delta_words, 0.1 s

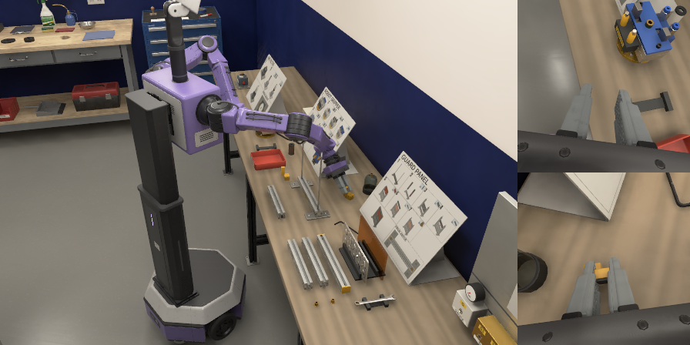R 351 1092 1543, 42 73 -54, -80 0 -61, 15. L -100 996 1972, 14 73 67, 98 0 -21, 30. Base. Camera 1138, -1 54 84, 100 2 0

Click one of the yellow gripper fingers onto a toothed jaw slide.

R up 15 close 15 L right 0 tipaway 0 B500500500
